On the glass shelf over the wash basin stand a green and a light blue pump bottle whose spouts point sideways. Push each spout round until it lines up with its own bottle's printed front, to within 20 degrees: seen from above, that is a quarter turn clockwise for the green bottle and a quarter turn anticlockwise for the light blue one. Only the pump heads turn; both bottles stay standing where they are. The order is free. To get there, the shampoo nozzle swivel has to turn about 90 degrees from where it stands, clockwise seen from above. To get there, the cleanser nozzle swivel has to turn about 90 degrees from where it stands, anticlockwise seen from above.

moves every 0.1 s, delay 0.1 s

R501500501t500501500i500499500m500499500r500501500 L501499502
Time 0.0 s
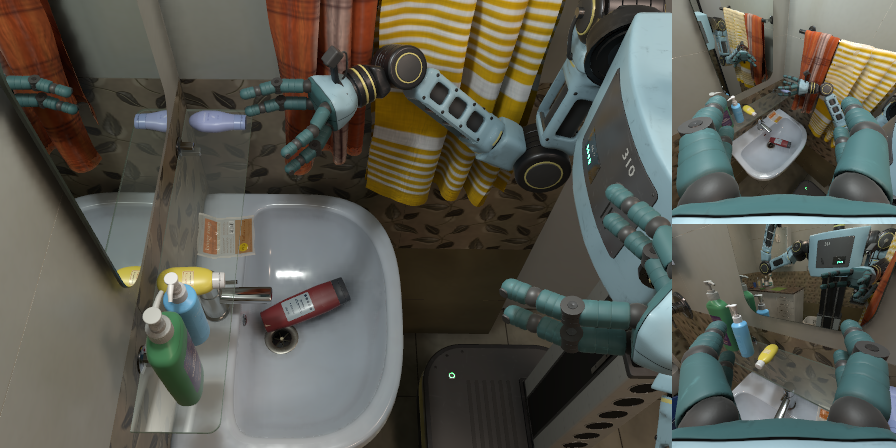C557 R472684408414507449449505586112t519434631i519566631m481566631r481434631e582721426 L545620320438529573575493566112t519566631i519434631m481434631r481566631e577676255

R500501499t500512500i500488500m500488500r500512500 L495503503
R498504496501500499500 L485508506499499499500
R494508492504501496500t500511500i500489500m500489500r500511500e493499501 L471516508498500499500
R490512490506502492500t500503501i500494501m500494501r500506501e487498506 L459523508497502499500
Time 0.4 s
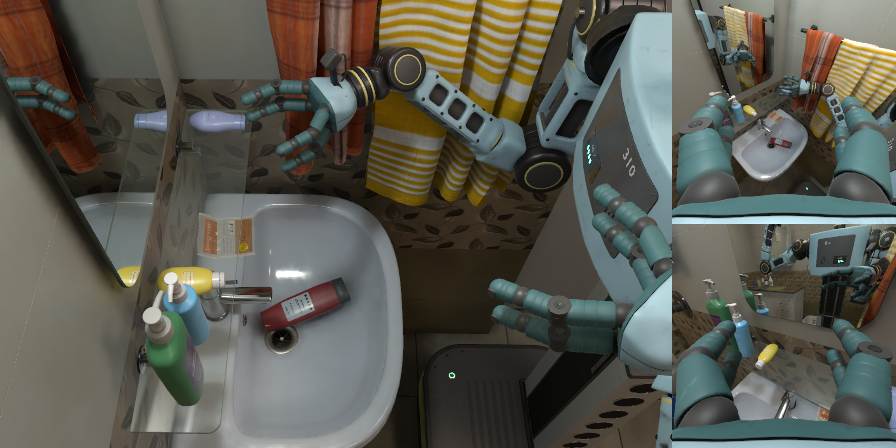C557 R471684407414508449449505586095t519445631i519556632m481556632r481444632e582721425 L542622321438530573574493566112t519566631i519434631m481434631r481566631e577676255

R486514488508502488500t500515501i500476501m500476501r500524501e480496506 L450530506497504499500
R483515486509502485500t500505500i500492501m500492501r500508501e474493500 L446533504498505498500
R481515482509501483500t500517500i500475499m500475499r500525499e468490495 L445535504498506498500
R480515478508500482500t500493499i500510498m500510498r500490498e464488501 L445536504498507497500
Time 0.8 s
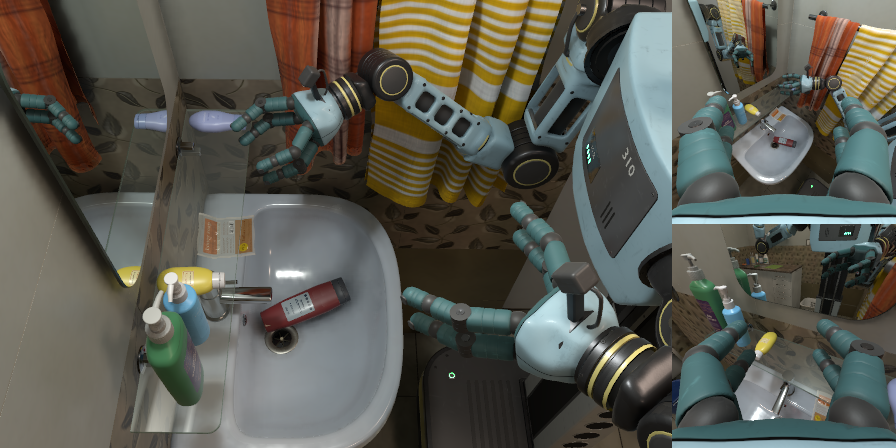C557 R466690402416525453452504588070t519455632i519541633m481541633r481459633e576720427 L524632323443533575578494563112t519566631i519434631m481434631r481566631e576682258

R479514472507498483500t500492499i500512498m500512498r500488498e462485503 L445536507498506496500
R479514466505496484500e462482498 L446535512498504495500
R480513460502493486500 L448533518499501494500
R482511454498490489500e469481490 L450529524499498493500
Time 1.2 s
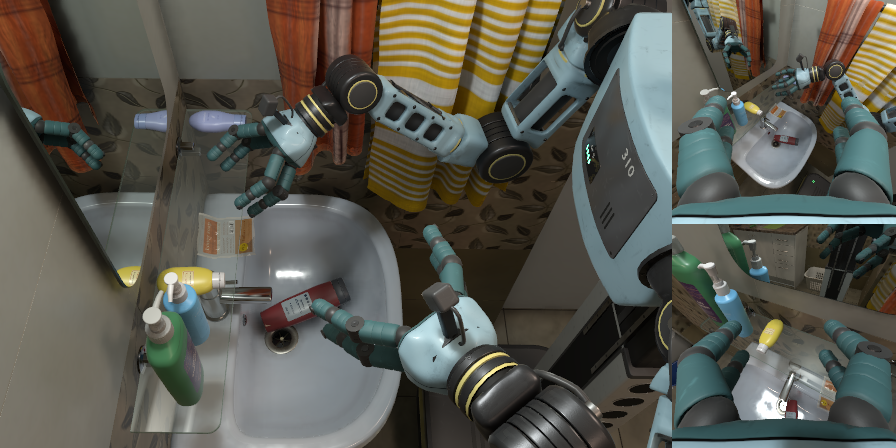C557 R458696391424545453451507587085t519449631i519550631m481550631r481450631e564715426 L505644325450537578582490556112t519566631i519434631m481434631r481566631e575683259

R485509450495487494500e474483498 L452525530499493492500e470487506
R489509448491484499500e480486499 L454520536499489491500e461490514
R493509452488484503500 L455515542499484491500e455495522
R498509458486484507500 L455511547498481492500
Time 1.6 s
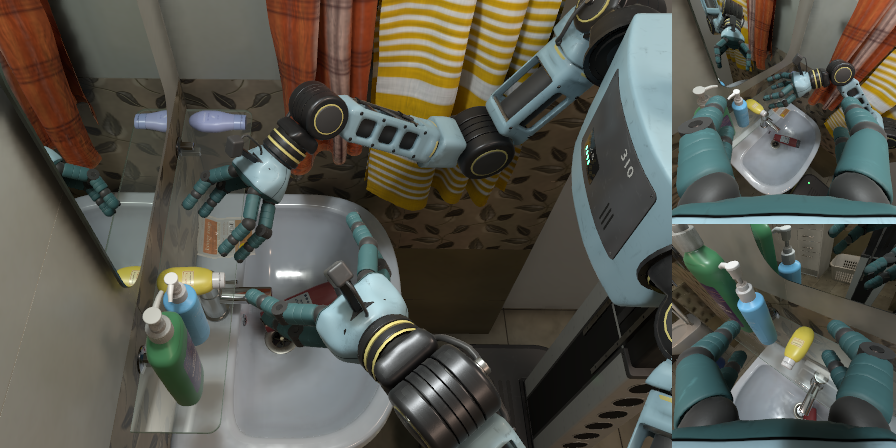C557 R453700373436547440439515577087t519448631i519552631m481552631r481448631e555709424 L488653335449543574576482563112t519566631i519434631m481434631r481566631e566679260

R503509466485486511500 L455508548498479493500
R507510476486489514500 L455505547497478494500
R510511487487494517500 L453505545496477496500
R512513498490499519500 L451506542494477497500
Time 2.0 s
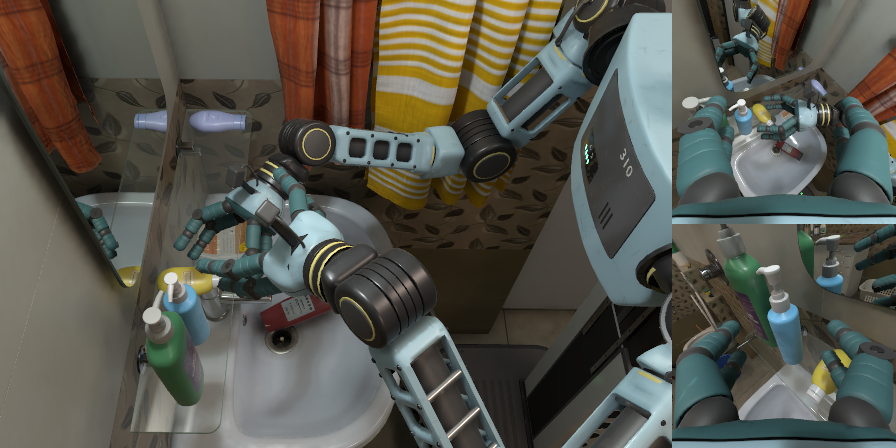C557 R453703362442532425426518565088t519448631i519552631m481552631r481448631e555709422 L473657348439550562560478577112t519566631i519434631m481434631r481566631e548677272

R512513507493504519500e526517507 L450508537494479498500
R511513512497507518500e524515514 L452509531493482499500
R507512512499507515500e517511514 L459511523494485500500
R503508507500506511500e509505509 L470512515495489500500
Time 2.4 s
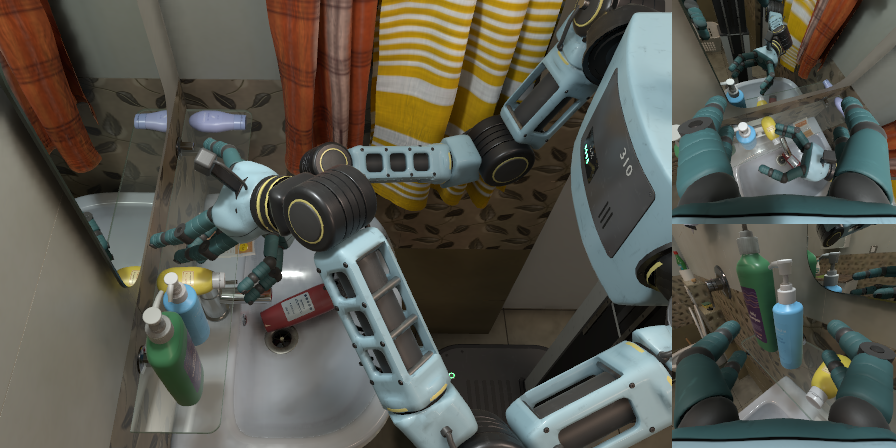C557 R456707363434510425425506566088t519448631i519552631m481552631r481448631e564715424 L453660362428557540537483591112t519566631i519434631m481434631r481566631e534672289

R500505503e502502503 L482510508497493500500
R500502500501502503500
hold
hold
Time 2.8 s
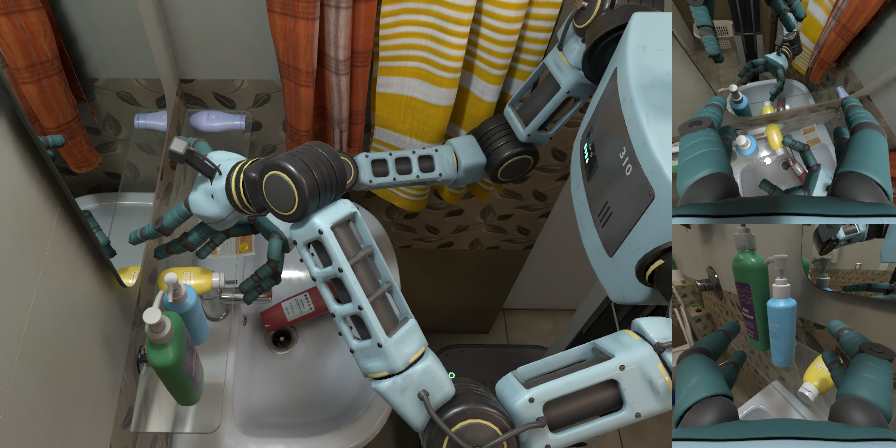C557 R456709365431505428428500570088t519448631i519552631m481552631r481448631e567717427 L446664364426559532529486595112t519566631i519434631m481434631r481566631e530670296

hold
hold
hold
hold
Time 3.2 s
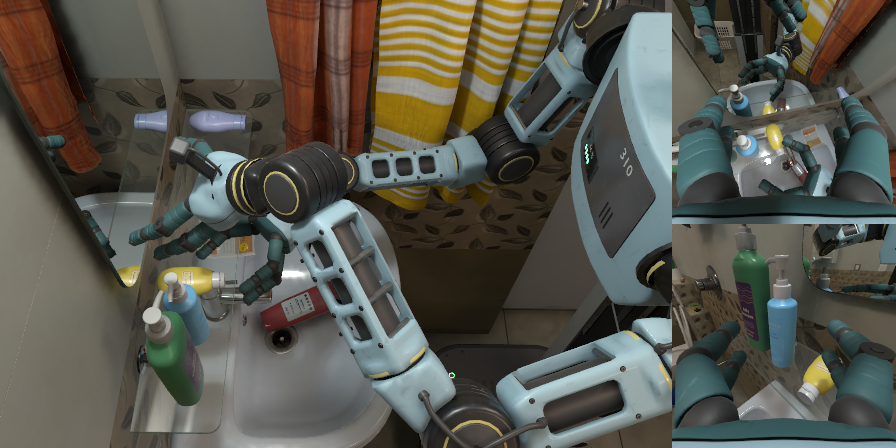C557 R456709364430505428428500570088t519448631i519552631m481552631r481448631e567717427 L446664364425559532529486595112t519566631i519434631m481434631r481566631e530670296

R502498501 L502499501
hold
hold
hold
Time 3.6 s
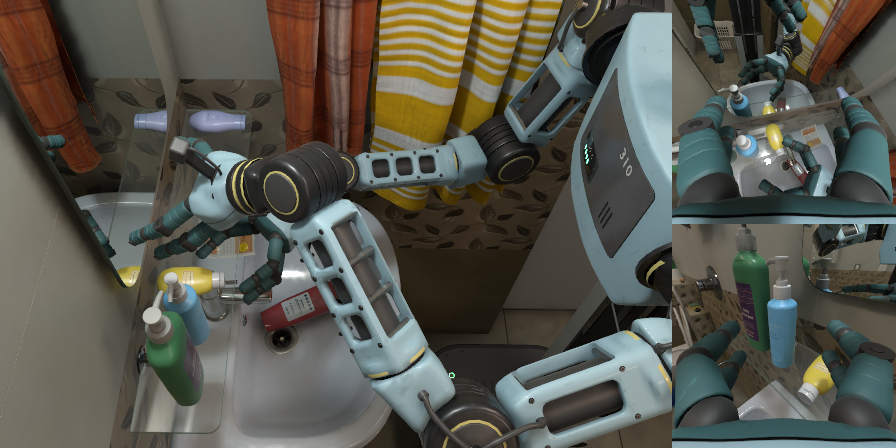C557 R456709365430505428428500570088t519448631i519552631m481552631r481448631e567717427 L446664364425559532529486595112t519566631i519434631m481434631r481566631e530670296

R502499500
hold
hold
hold
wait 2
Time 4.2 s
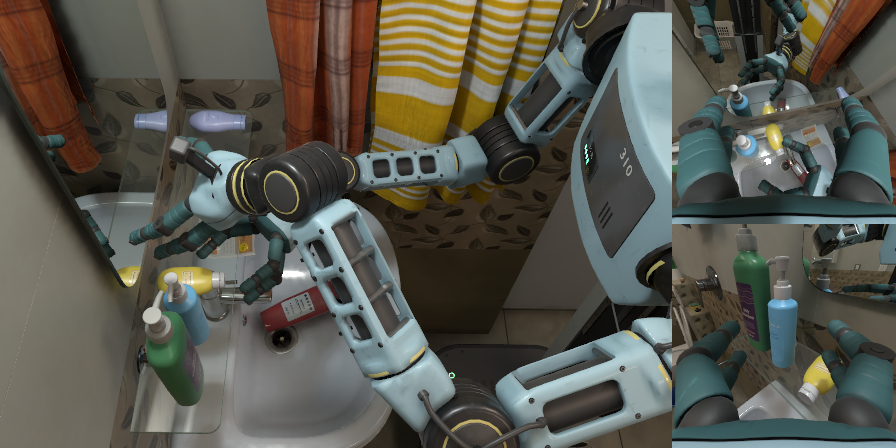C557 R456709364430505428428500570088t519448631i519552631m481552631r481448631e567717427 L446663364425559532529486595112t519566631i519434631m481434631r481566631e530670296

hold
R496500495t500503500i500496500m500496500r500504500 L498509497500498500500
R490500488t500504500i500495500m500495500r500505500 L494518494501497500500
R483501481t500504500i500495500m500495500r500505500 L492524493501496500500
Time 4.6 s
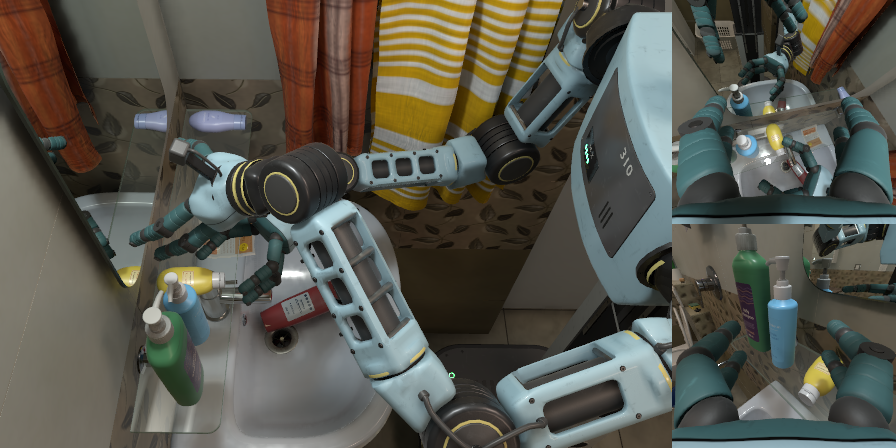C557 R456709364430505428428500570085t519449631i519551631m481551631r481449631e567717426 L446665364425559531528486595112t519566631i519434631m481434631r481566631e530670296

R480502477499499500500t500505500i500495500m500495500r500505500 L491524493500496500500
R479502476t500505500i500495500m500495500r500505500 L493522494500497500500
R480501477i500495500m500495500r500505500 L495519495500497500500
R484500481t500505500i500495500m500495500r500505500 L497517496
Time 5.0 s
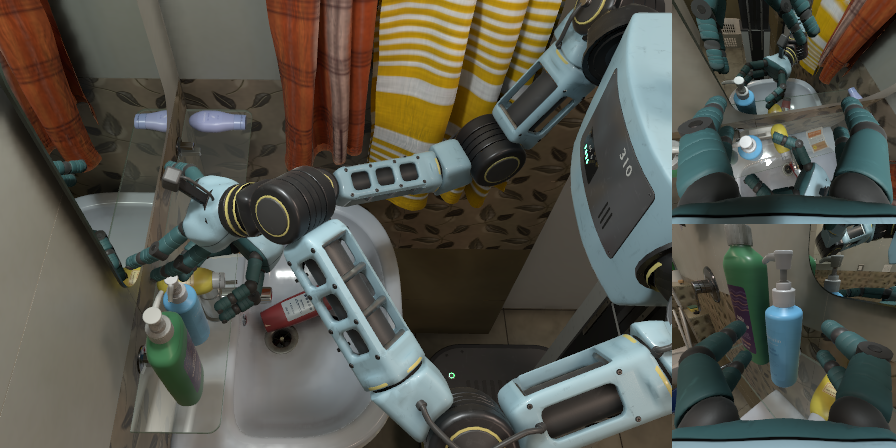C557 R448710356431504428428500569074t519455631i519545631m481545631r481455631e559712422 L442673361424559528524485596112t519566631i519434631m481434631r481566631e532673295

R489499487t500505500i500495500m500495500r500505500e482485494 L498515497500498500500
R494499493t500505500i500495500m500495500r500505500 L498513497
Rt500505500i500495500m500495500r500505500 L499512499
Rt500505500i500495500m500495500r500505500 L499510500500499500500
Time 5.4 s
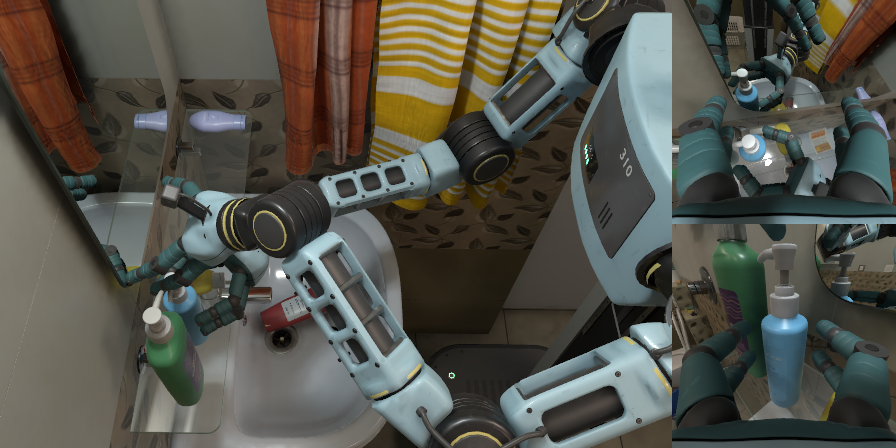C557 R444710351431504428428500569063t519460631i519540631m481540631r481460631e554707419 L441679360424559527522485596112t519566631i519434631m481434631r481566631e533676295

Rt500505500i500495500m500495500r500505500 L500508500
Rt500505500i500495500m500495500r500505500 L501506500
Rt500505500i500495500m500495500r500505500 L501505500500499501500
Rt500505500i500495500m500495500r500505500 L501505500
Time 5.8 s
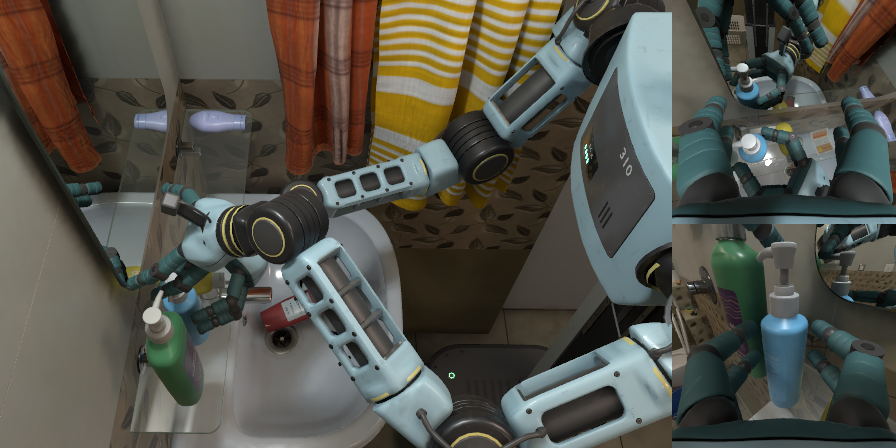C557 R444710351431505428428500569052t519466631i519534631m481534631r481466631e553707419 L441682359423559526521485597112t519566631i519434631m481434631r481566631e533677295

Rt500505500i500495500m500495500r500505500 L501504500500499500500
Rt500505500i500495500m500495500r500505500
Rt500505500i500495500m500495500r500505500 L502502500500499500500
Rt500501500i500499500m500499500r500505500 L502502501500499500500
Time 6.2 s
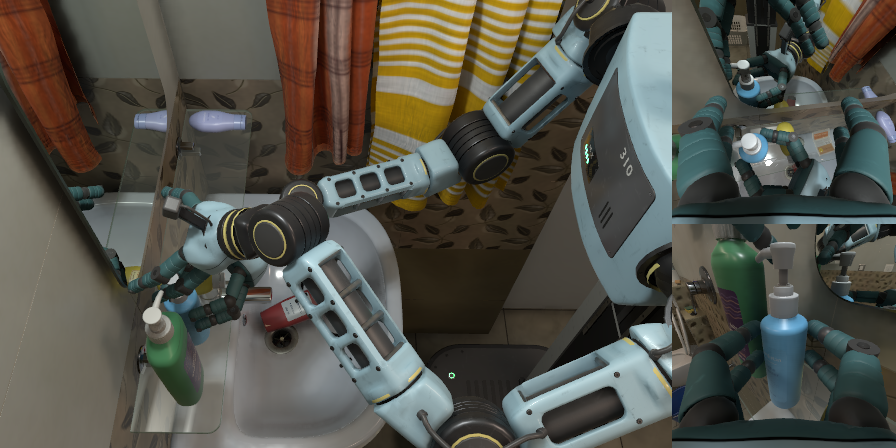C557 R444710351431505428428500569043t519471631i519530631m481530631r481471631e553707419 L440683359423559525520485597112t519566631i519434631m481434631r481566631e534678295

Rt500505499i500492499m500492499r500507499 L502502500500498500500
Rt500513496i500480494m500480494r500519494 L502501500500497500500
Rt500521492i500468488m500468488r500530488 L503501500501494500500
Rt500522492i500467487m500467487r500532487 L505500501501490500500
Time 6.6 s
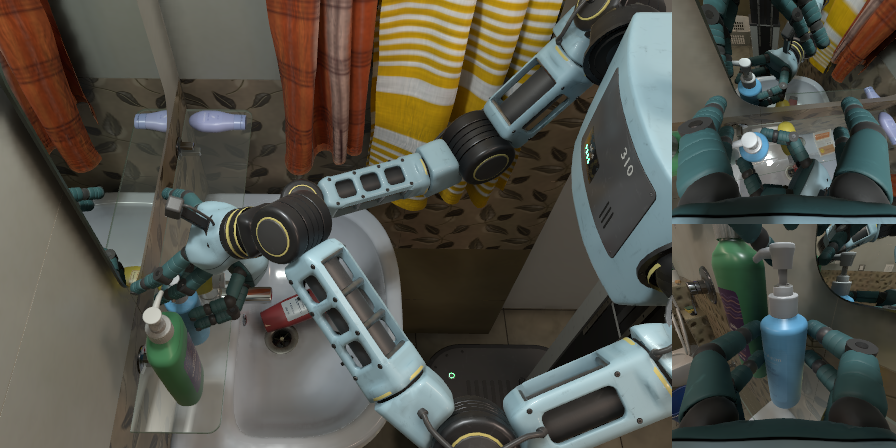C557 R444710351431505428428500569040t519472631i519529631m481529631r481472631e553707419 L441683359422559523518486597112t519566631i519434631m481434631r481566631e533678295

L507501502501486500500
Rm500467487 L508500504501483500500
L507500507500482500500e492493517
L506499510500481500500e490487519
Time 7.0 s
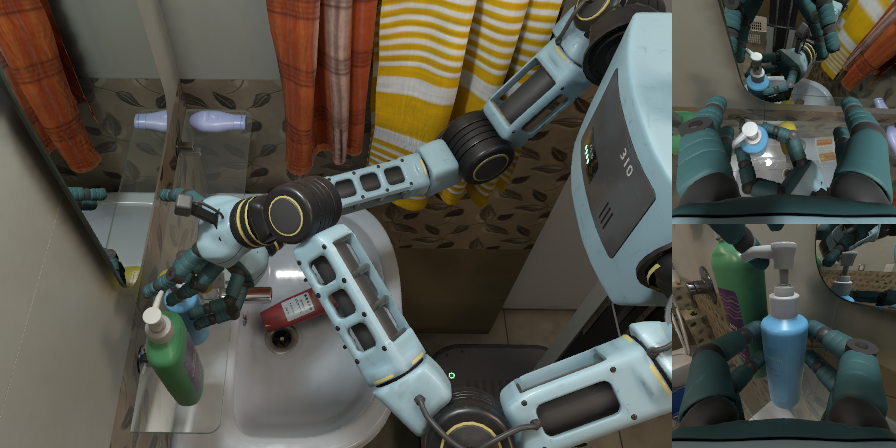C557 R444710351431505428428500569038t519473630i519528631m481528631r481473631e553707419 L443684359420559510502485599112t519566631i519434631m481434631r481566631e533678298

L504499512500482500500e489482520
L502499511500484500500e490483521
R502499501 L501498509500488500500e492486519
L500498506500493500500e495491513
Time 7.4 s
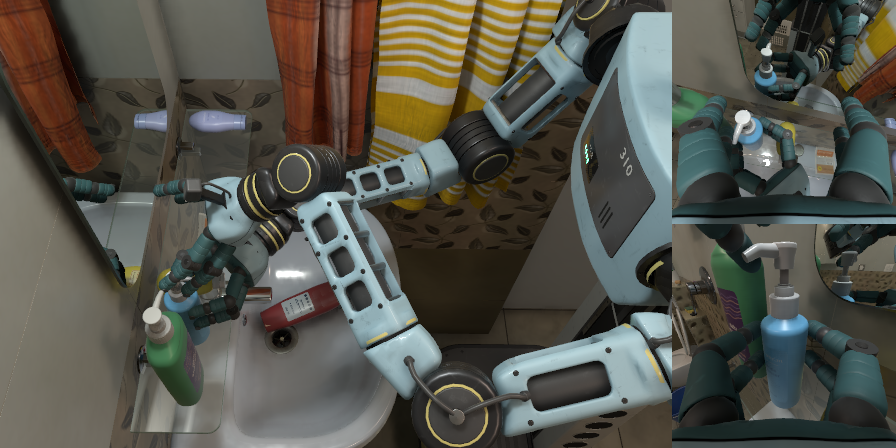C557 R444710351431504428428500569038t519474630i519528631m481528631r481473631e553707419 L443684362419559494481485597112t519566631i519434631m481434631r481566631e529673304

hold
hold
R502499500501500500500
Lm500501501
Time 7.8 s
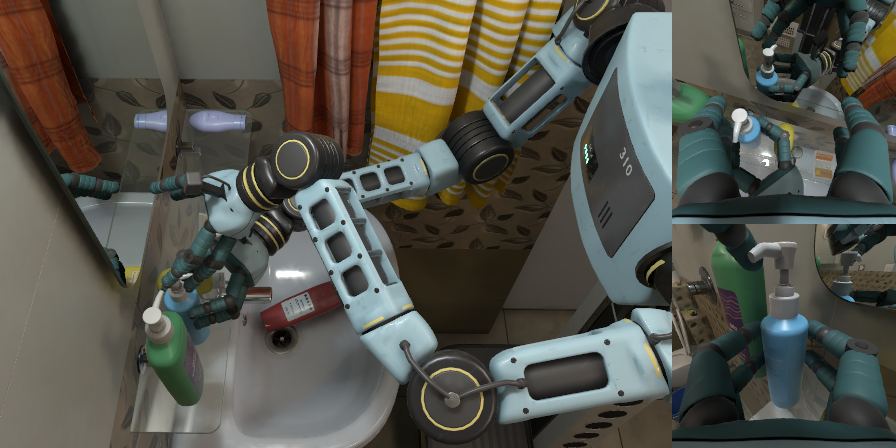C557 R444710351431504428428500569038t519474630i519528631m481528631r481473631e553707419 L443684363420559490477485596112t519566631i519434631m481433631r481566631e528671307

hold
hold
Lm500502500
hold
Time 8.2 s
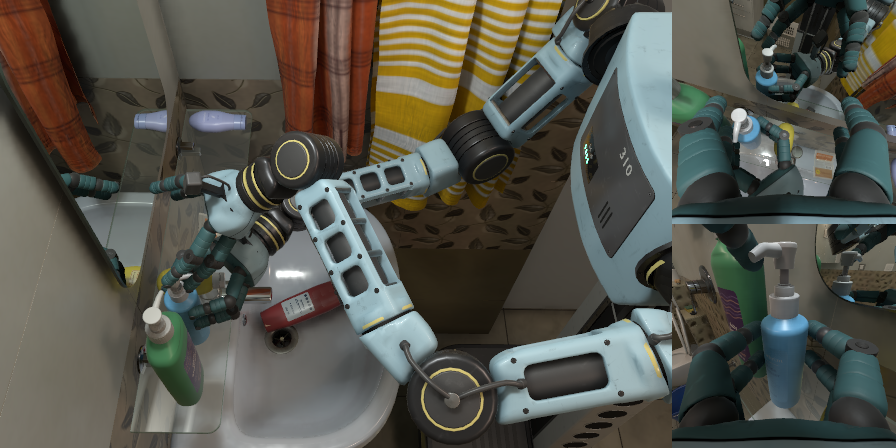C557 R444710351431505428428500569038t519474630i519528631m481528631r481473631e553707419 L443684363420559490477485596112t519566631i519434631m481433631r481566631e528671307

Lm500502500
hold
hold
hold
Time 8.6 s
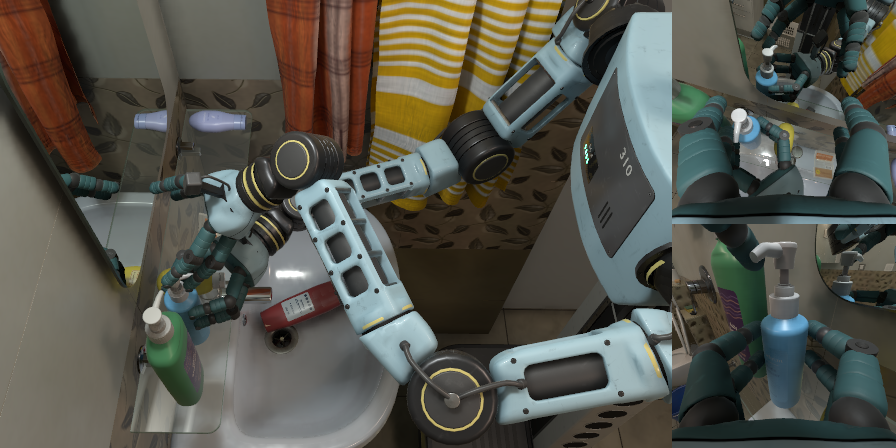C557 R444710351431505428428500569038t519474630i519528631m481528631r481473631e553707419 L443684363420559490477485596112t519566631i519434631m481434631r481566631e528671307

Rt500514496i500476492m500476492r500522493 L503494499t500493500i500507500r500493500
Rt500504500i500493499m500493499r500507499 L503489498t500488500i500512500r500488500e498491498
Rt500499500i500501500m500501500r500499500 L503485498t500488500i500512500r500488500e497486497
Rt500497500i500503500m500503500r500497500 L503485498t500494500i500505500m500502500r500495500e497485497
R501499501t500495500i500505500m500505500r500494500e494498508 L503489498t500495501i500509502m500515503r500491502
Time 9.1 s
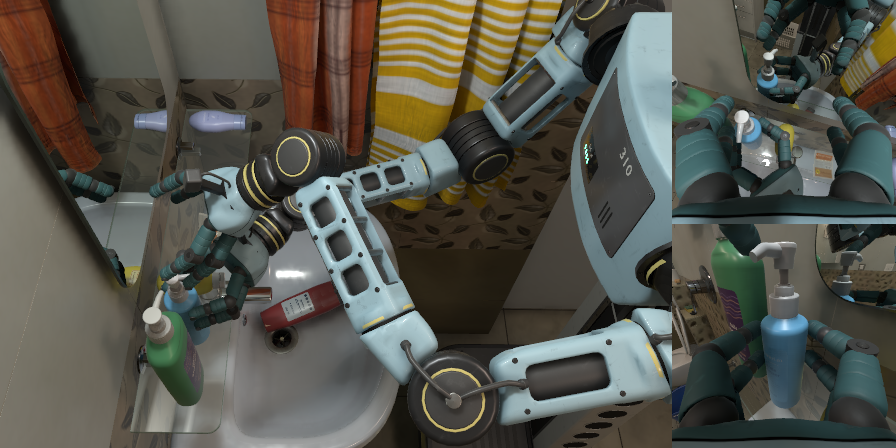C557 R444710351431505428428500569041t519472631i519530631m481530631r481472631e553707419 L443681363420559490477485596096t519556631i519443631m481435631r481556631e528669306

Rt500481500i500518500m500518500r500481500e491496516 Lt500497500i500504500m500505500r500496500
Rt500471500i500529499m500529499r500471499e488495521 Lm500511499
R502499502t500470500i500532499m500532499r500469500e489495520 L501498501t500497500i500505500m500503501r500496500
R503499503t500481500i500522499m500522499r500477499e493497515 L502495500t500500499i500498499m500498499r500502499
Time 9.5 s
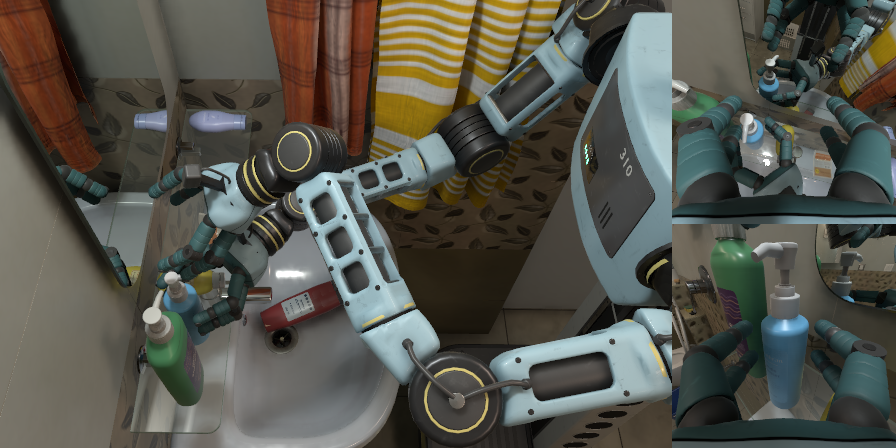C557 R444710351431505428428500569072t519455631i519544632m481544632r481457632e551707424 L444678362420559490477485596085t519551632i519450632m481443632r481550632e527667305

R506499505t500489500r500487500e498500511 L502491499i500499499m500503499r500501499e499490498
R510497507 L503487497499501500500m500501498e499486495
R515497511502501501500r500498500 L503483492499503500500t500501500m500503499e500485490
R520494513506502503500 L503474484498508498500m500502500
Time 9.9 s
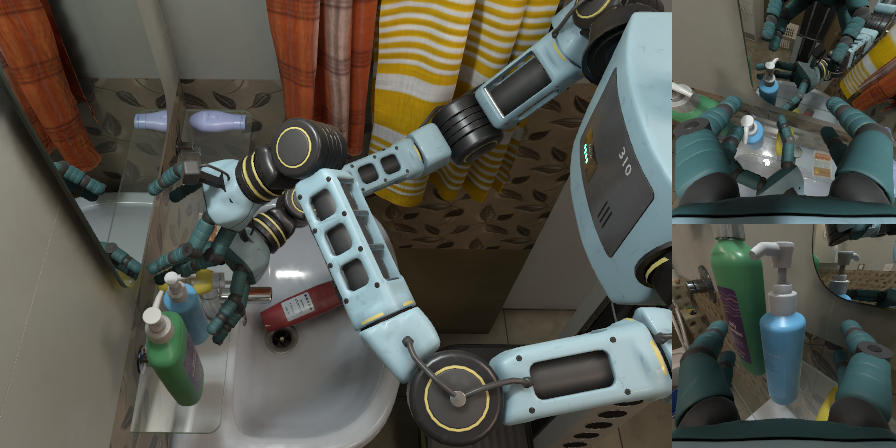C557 R445710352431505428428500569112t519434631i519566631m481566631r481434631e550707429 L444676362420559490477485596085t519551631i519449631m481446631r481551631e527664304

R522492512510503504500 L503467477497512496500m500502500
R519489507513505505500 L503464470496516495500
R514488502515506505500e516509486 L504466466495518495500
R509486497517506505500e509504482 L504469463495520495500
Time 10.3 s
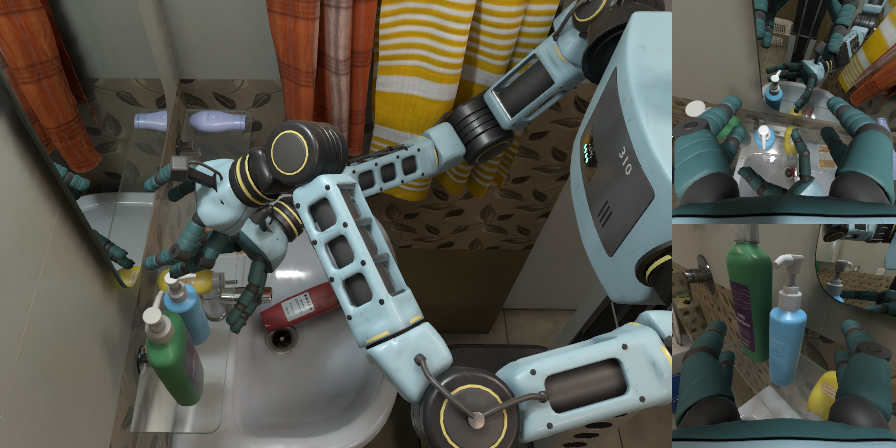C557 R451708356428509431430490571112t519434631i519566631m481566631r481434631e557712431 L444666355421562498489489599086t519551631i519449631m481448631r481551631e529659296

R505484494518505503500e503499479 L504473462495521495500
R503481493519505502500e497494477 L505476461496522495500
R502478492520504500500e489489482 L506480461496522496500e513499475
R502475490521503498500e480484487 L507484460497522497500
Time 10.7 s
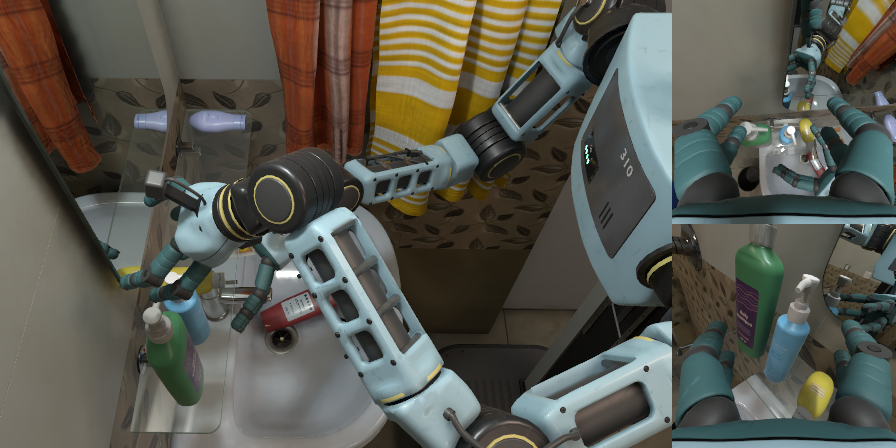C557 R453703354424520438435472571112t519434631i519566631m481566631r481434631e560713424 L446657342427567513513495599086t519551631i519449631m481449631r481551631e533655285

R501472490521502496500e474478488 L508489459497523498500
R501467489520501493500e466471490 L509495458498523499500
R501463490520499491500e459462493 L510501459499523500500
R502458489519497489500e455452495 L512510460501522501500
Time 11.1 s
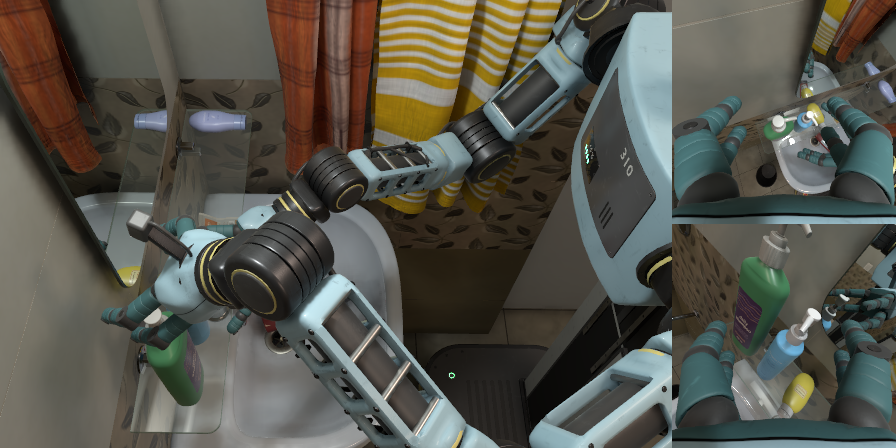C557 R453695351423537447436458564112t519434631i519566631m481566631r481434631e552706420 L448653328435569530540497592086t519551631i519449631m481449631r481551631e539656277

R503454490518495487500e453440496 L513519462503522502500
R504449490515492485500e456430496 L513529465505521503500
R507446490512490484500e462424495 L513539470507520504500
R509445489508488485500e471424493 L511548478509519506500
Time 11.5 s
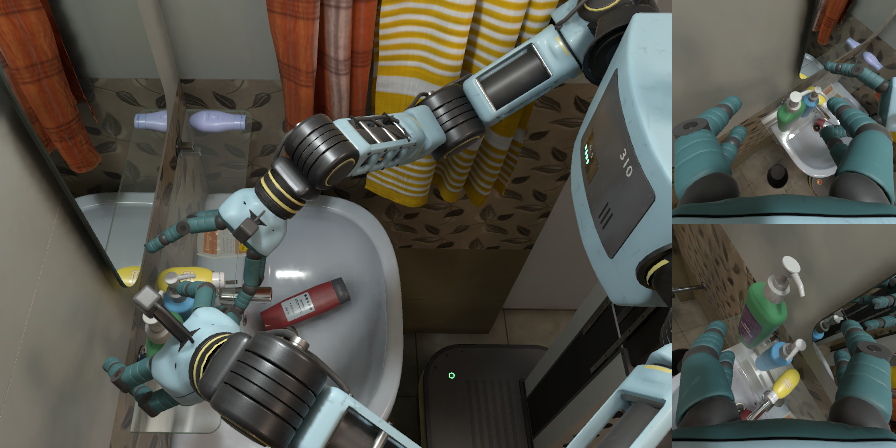C557 R453680346433558454426455551112t519434631i519566631m481566631r481434631e537688418 L452659314444567548562496578086t519551631i519449631m481449631r481551631e547661268

R510448487503486486500e481429491 L508554486510518507500
R510455483497484489500e490442491 L503556496511517509500
R509465480493484493500e496457493 L498554505510516510500
R507480478491485496500 L492546514508515511500
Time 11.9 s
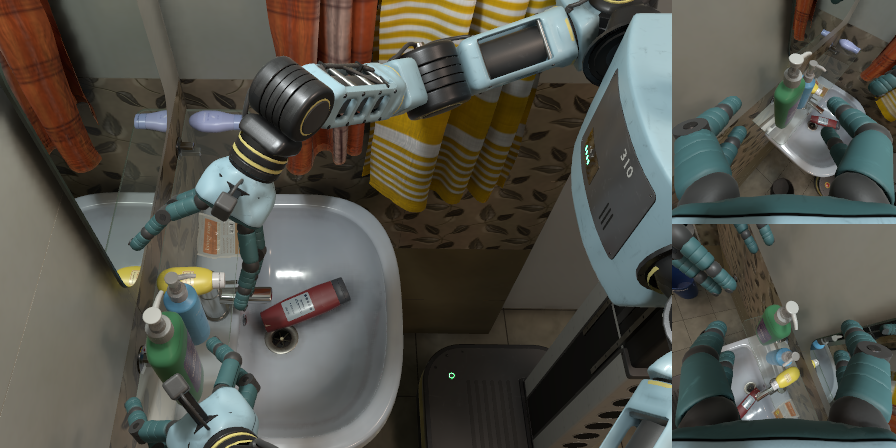C557 R456663341452571449413466535112t519434631i519566631m481566631r481434631e529664416 L455676308452556567578494562086t519551631i519449631m481449631r481551631e554670264

R504492479491487498500 L490536518505513510500
R502501484493490499500 L491522516503510508500
R501504491497494500500 L495512512501506505500
R502504497 L499504507500503502500
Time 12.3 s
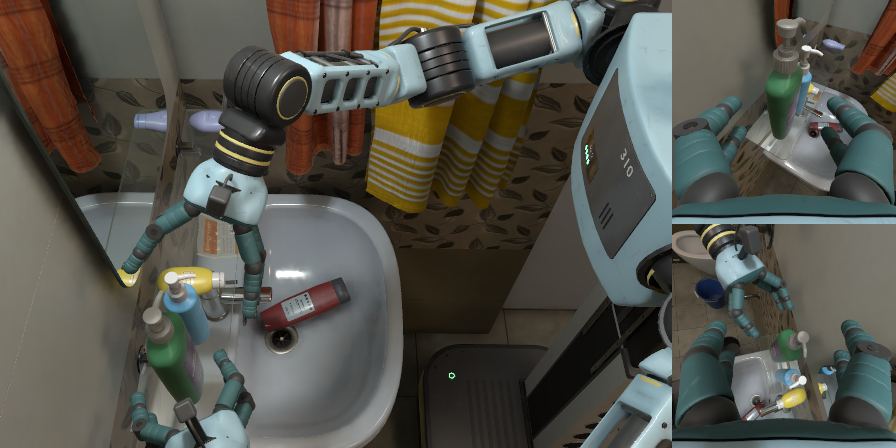C557 R458659333464568436407473523112t519434631i519566631m481566631r481434631e529657413 L452690313458544579588499548086t519551631i519449631m481449631r481551631e551678270

R502501500
hold
hold
hold
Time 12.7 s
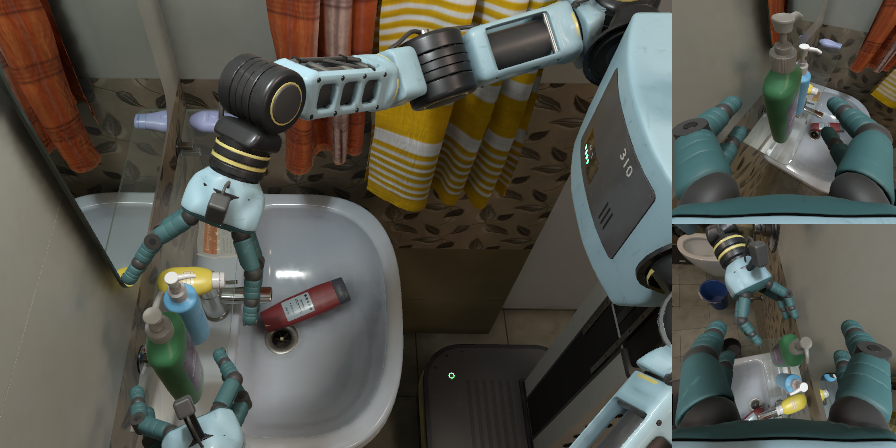C557 R458660332466567434406473521112t519434631i519566631m481566631r481434631e529657412 L451691315459543580589500545086t519551631i519449631m481449631r481551631e550679271

hold
hold
R503500503
hold
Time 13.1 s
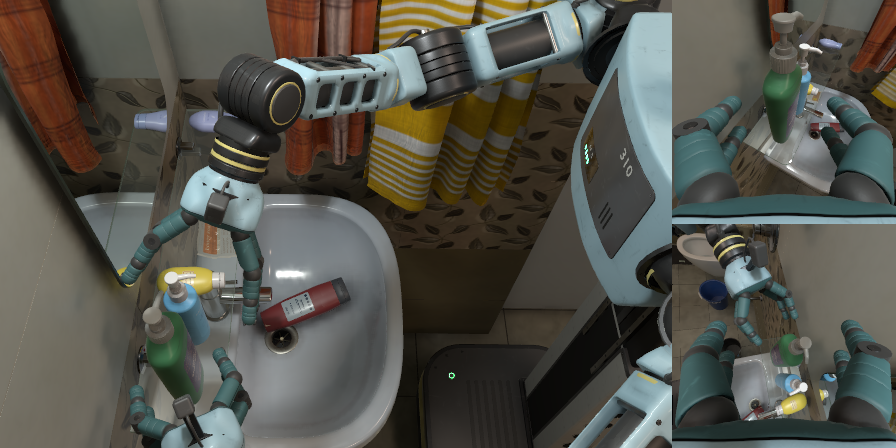C557 R457660332466567434406473521112t519434631i519566631m481566631r481434631e530657412 L451691315459544580589500545086t519551631i519449631m481449631r481551631e550679271

hold
hold
hold
hold
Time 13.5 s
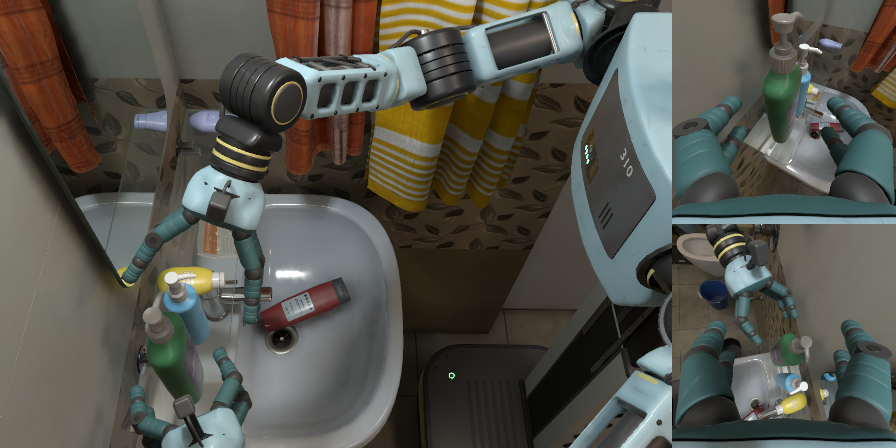C557 R458660332466567434406472521112t519434631i519566631m481566631r481434631e529657413 L451691315459544580589500545086t519551631i519449631m481449631r481551631e550679271

hold
hold
hold
hold
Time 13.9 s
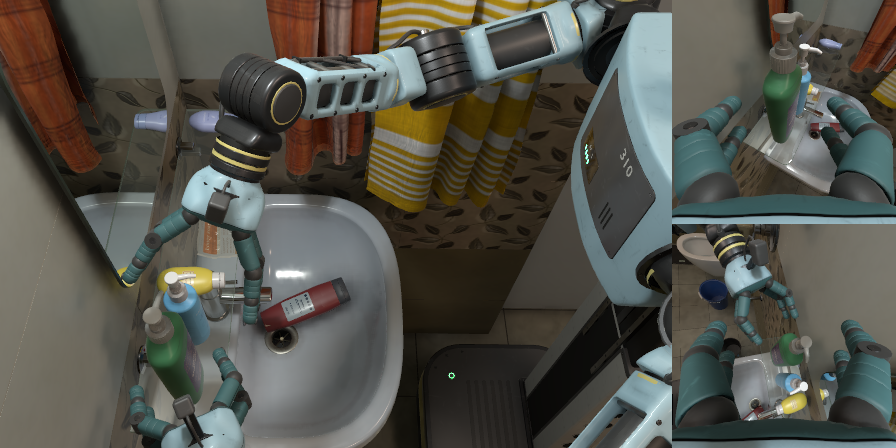C557 R458660332466567434406473521112t519434631i519566631m481566631r481434631e529657413 L451691315459544580589500545086t519551631i519449631m481449631r481551631e550679271

hold
hold
R499507499 L498503508t500495500i500506500m500505500r500494500
R497514496499499500500 L494507516
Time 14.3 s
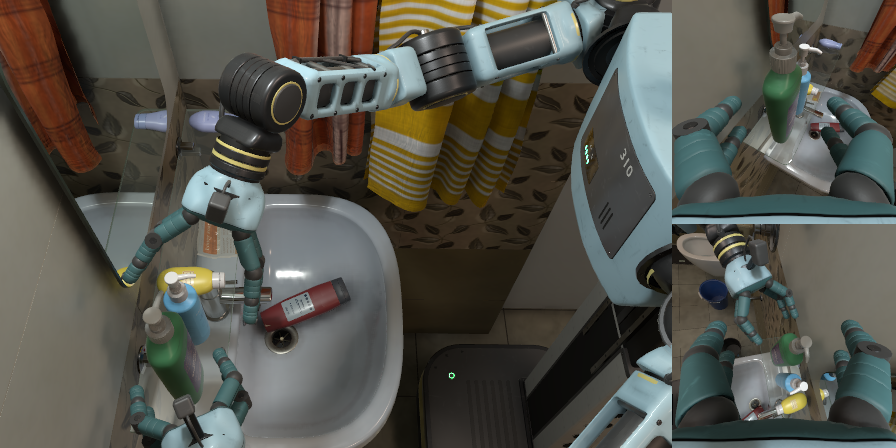C557 R458660332466567434406473521112t519434631i519566631m481566631r481434631e529657413 L451691315459544580589500545086t519551631i519449631m481449631r481551631e550679271

R495519495 L490512524500501500500t500495500i500506500m500505500
R495519496 L487514528t500495500i500506500m500505500r500494500
R497517497 L487514528t500495500i500506500m500505500r500494500
R498515497 L489512526t500495500i500506500m500505500r500494500
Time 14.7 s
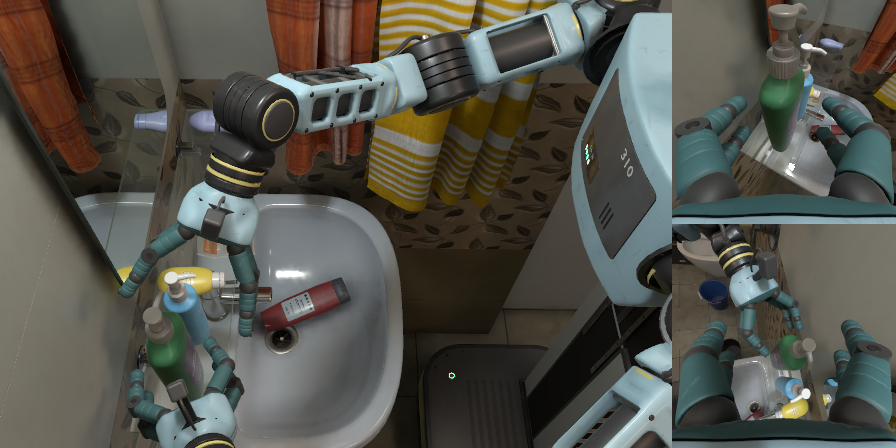C557 R456664330466567434406473520112t519434631i519566631m481566631r481434631e530658411 L448694320460543581589500545076t519546631i519454631m481453631r481546631e546680276

R499514498 L494508519t500495500i500506500m500505500r500494500
R500512498500499500500 L497505512t500495500i500505500m500505500r500495500
R501511499 L500502506t500495500i500505500m500505500r500495500
R501509500 Lt500495500i500505500m500505500r500495500
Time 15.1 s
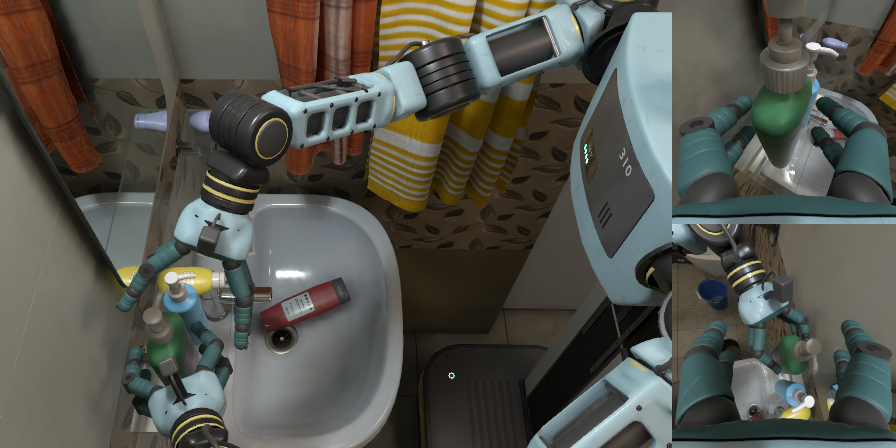C557 R454671329467567433406473520112t519434631i519566631m481566631r481434631e531659410 L444698328460544581590500544062t519540631i519462631m481459631r481539631e543681280

R501508501 Lt500495500i500505500m500505500r500495500
R502507501 Lt500495500i500505500m500505500r500495500
R502506502 Lt500495500i500505500m500505500r500495500
R503504502500501500500 Lt500495500i500505500m500505500r500495500
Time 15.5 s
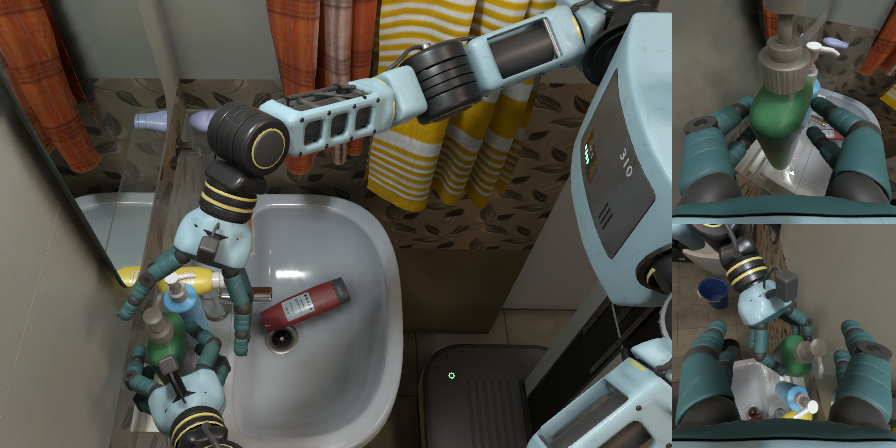C557 R454674328467567433406473520112t519434631i519566631m481566631r481434631e531660409 L444699328460544581589500545051t519534631i519467631m481464631r481533631e543681281

R503503502 Lt500498500i500505500m500505500r500495500
R503502502 Lt500501500i500505500m500499500r500495500
R503502502 Li500499500m500499500r500495500
R503501502500501500500 Li500499500r500495500
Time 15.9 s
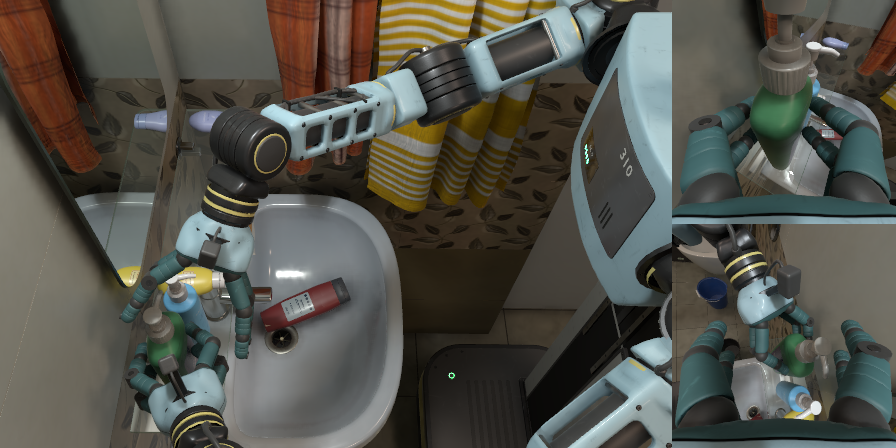C557 R454675328467567434406473520112t519434631i519566631m481566631r481434631e531661409 L444699328460544581589500545045t519532631i519471631m481467631r481528631e543681281

R504500502500502500500 Lt500496499i500506499m500506499r500495499
R505500502500504500500e499504506 Lt500487497i500520495m500520496r500483495
R508499502500508500500e498508510 Lt500480495i500531489m500531491r500472489
R512499501500511501500e497511513 Lt500478494i500532487m500533489r500468486
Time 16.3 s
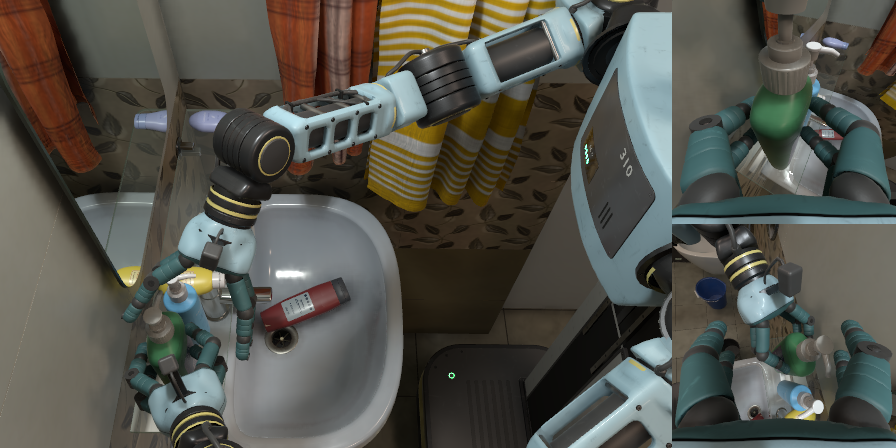C557 R454676328465567434406473522112t519434631i519566631m481566631r481434631e531663410 L444699328460544581589500545042t519531631i519473631m481469631r481526631e543681281

R516499498499513501500e498512509 Lm500531489
R517500495499513500500e499508503
R515499491499513500500e502505495 Li500529488
R513499489500512500500e503500490
